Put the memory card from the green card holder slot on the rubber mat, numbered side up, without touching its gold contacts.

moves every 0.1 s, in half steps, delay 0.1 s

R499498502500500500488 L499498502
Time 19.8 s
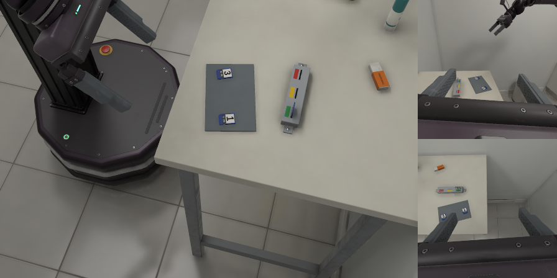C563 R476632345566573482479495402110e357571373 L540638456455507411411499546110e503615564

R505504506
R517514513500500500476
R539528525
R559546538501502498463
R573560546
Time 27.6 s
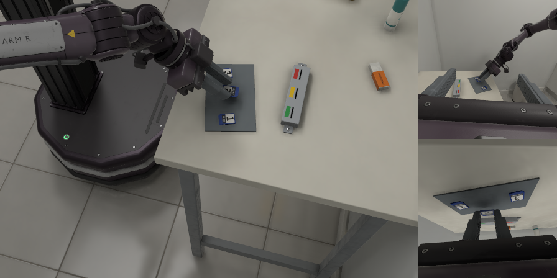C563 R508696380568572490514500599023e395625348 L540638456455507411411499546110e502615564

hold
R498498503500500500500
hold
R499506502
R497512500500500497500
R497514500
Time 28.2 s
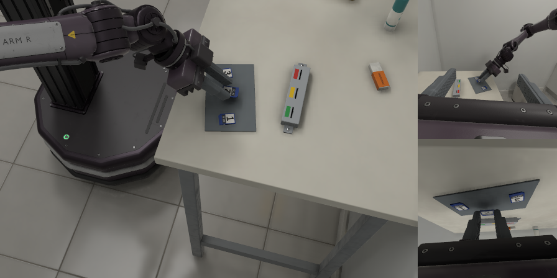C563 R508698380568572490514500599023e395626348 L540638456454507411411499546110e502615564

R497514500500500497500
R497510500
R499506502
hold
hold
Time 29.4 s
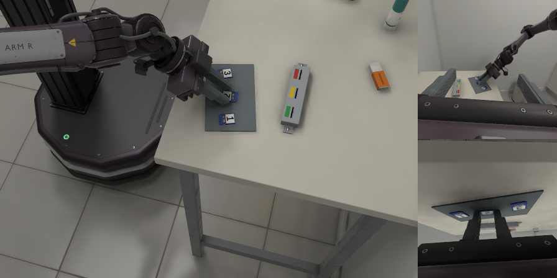C563 R508701380570571490514500599030e394628349 L540638456455507411411499546110e502615564

hold
R497496500
R493480502
R488462503498500499535
R476444504
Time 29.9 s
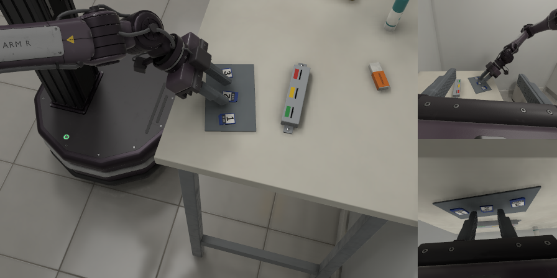C563 R507698381570571490514500599042e394626349 L540638456454507411411499546110e502615564

R466430504500500500540
R460424507500500500540
R458428508500500500532
R464444507
R474462505
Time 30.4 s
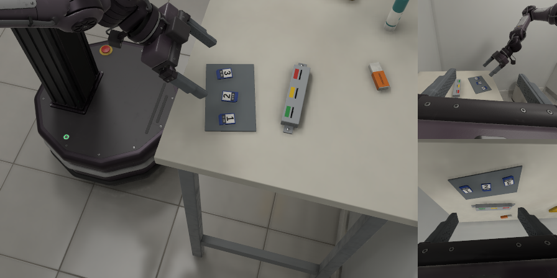C563 R498680382570571490514500599110e396596343 L540638456454507411411499546110e502615564

R485480503
hold
hold
hold
hold
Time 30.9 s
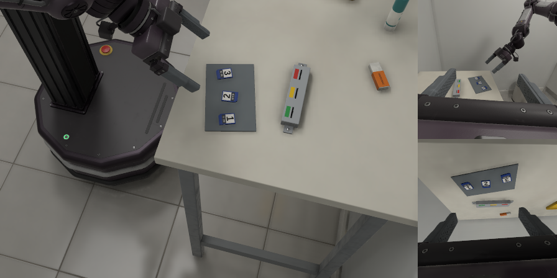C563 R496676382570571490514500599110e398584344 L540638456455507411411499546110e502615564

hold
hold
hold
hold
hold
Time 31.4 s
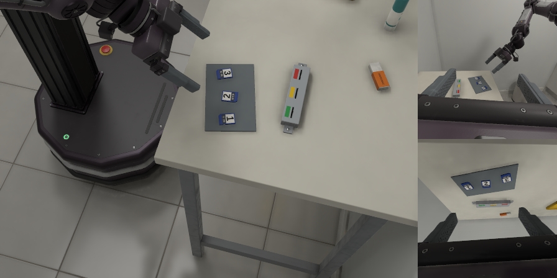C563 R496676382570571490514500599110e398584344 L540638456454507411411499546110e502615564

hold
hold
hold
hold
hold
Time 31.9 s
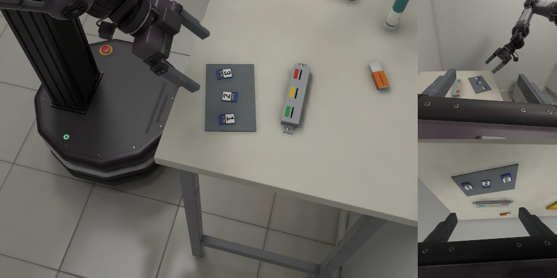C563 R496676382570571490514500599110e398584344 L540638456454507411411499546110e502615564

done
